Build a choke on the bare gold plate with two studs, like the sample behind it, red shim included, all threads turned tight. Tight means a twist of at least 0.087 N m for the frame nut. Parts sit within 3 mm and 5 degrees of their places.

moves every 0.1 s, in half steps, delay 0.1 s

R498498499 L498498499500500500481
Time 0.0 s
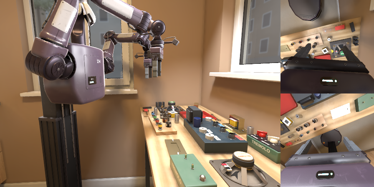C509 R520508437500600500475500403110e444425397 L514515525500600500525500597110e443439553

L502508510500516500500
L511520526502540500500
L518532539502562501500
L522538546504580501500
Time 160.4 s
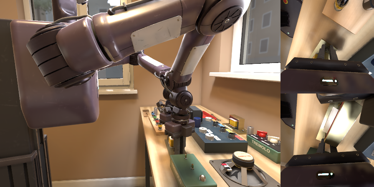C509 R536582387500600500588500548015e533469326 L535582418500600500587500549015e492480469

R498498499500538500500 L500498502500538500500
R493500498500570500500e506518490 L502498501502570500500
R494500500500602498500 L504498501500602500500
R492500500500616498500e508530490 L504498501500616500500e503470479
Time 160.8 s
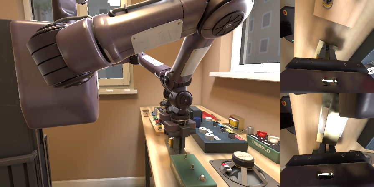C509 R535582387500600500600500510009e534473324 L536582419500600501600500510009e492476467

R494500501500608500500e506526492 L504498499500608500500
R496500501500568500500 L502498500500566498500
L500498500500524498500
hold
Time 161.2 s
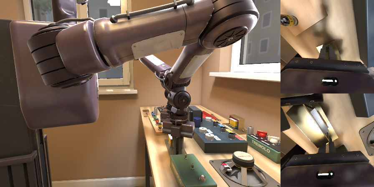C509 R534582387500600500586500449009e535477323 L537582418500600500586500449009e492472464

hold
R500498500500500500510 L498498500500500500510
R500498500500496500506 L498498500500496500506
R500498500500482500500 L498498500502482500500
R501498498500462498500 L496498501500462500500
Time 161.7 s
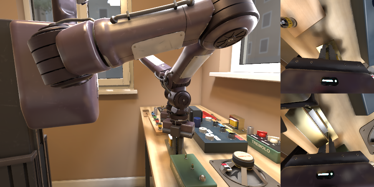C509 R535582387500600500589500454015e535476323 L537581418500600501589500454019e492473464

R501500498500428500500 L492500502500428500500
R502500500500398500500e493474514 L490500502500398500500e500526516
R502498501500386500500 L492500500500386500500e500528515
R502498501500392500500 L491498498500392500500e500530515
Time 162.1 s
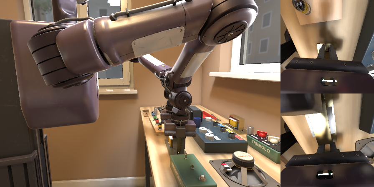C509 R536582387500600500600500510015e534471325 L536582419500600500600500510015e492478468

R502498500500432500500 L494498500500432500500e500520508
hold
hold
hold
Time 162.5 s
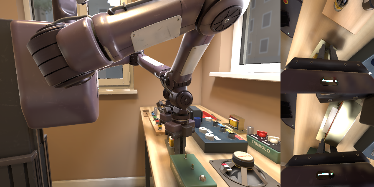C509 R536582387500600500587500549015e533469326 L535582419500600500587500549015e491480469

hold
R498500500500500500485 L498500499500500500485
R498500500500502500500 L498500499500502500500
R496500499500518500500 L500498500500516498500
R496498499500538500500 L500498502500538498500
